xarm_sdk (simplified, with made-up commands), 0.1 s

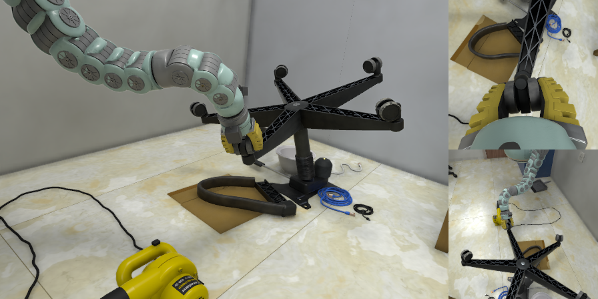R 465 -421 275, 54 -15 -83, 13 -96 26, 42. Camera -281 -641 552, 88 32 -35, 36 -93 6
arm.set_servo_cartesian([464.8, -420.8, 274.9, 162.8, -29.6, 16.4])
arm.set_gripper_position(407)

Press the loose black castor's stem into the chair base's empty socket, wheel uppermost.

arm.set_servo_cartesian([464.1, -417.8, 273.9, 164.3, -34.0, 5.6])
arm.set_gripper_position(313)
